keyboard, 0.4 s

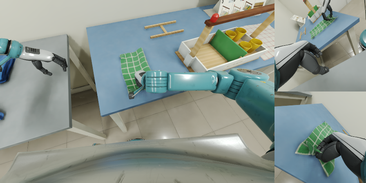R 15 481 286, 0 100 0, -29 0 96, 8, tips 16 38 122, 21 60 123, 4 62 123. L -389 412 335, -1 100 0, -90 -1 -44, 51, tips 16 -14 125, 21 -79 125, 4 -80 125. Base. Camera 494, 0 88 47, 100 0 0

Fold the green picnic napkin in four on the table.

R> a1 w4 x8 thumb 0 2 -1 index -1 -1 0 middle 0 -2 0
